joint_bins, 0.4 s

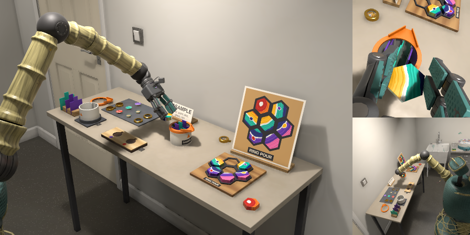R joints 143 0 -9 92 131 62 118, 779 -471 144, -10 -72 -68, -99 14 0, 49. Torso joints 473. Base. Camera -589 -1414 910, 75 49 -43, 54 -84 -2

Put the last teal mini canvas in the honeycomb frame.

140 144 110 144 102 97 114 94 129 128 128 128
